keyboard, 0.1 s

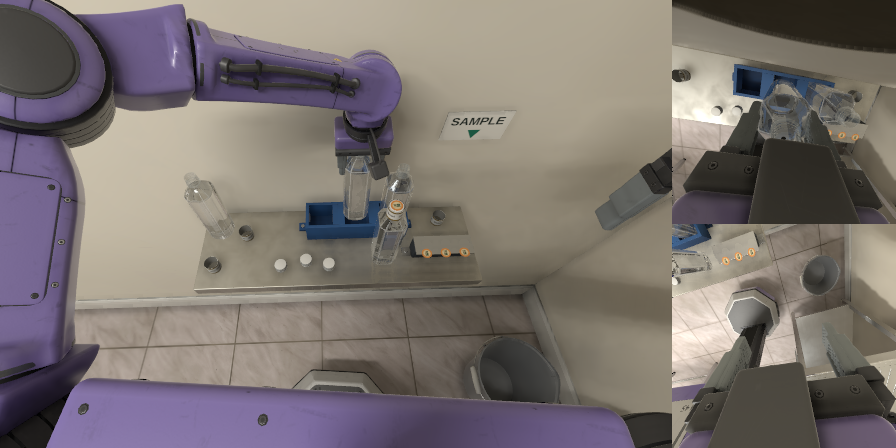R 377 305 196, 0 100 0, 100 0 -5, 94. L 45 461 418, 0 98 20, 100 -1 3, 56. Base. Head 3 59. Camera 706, 0 85 52, 100 0 0

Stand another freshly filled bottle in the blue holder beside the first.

L> x6
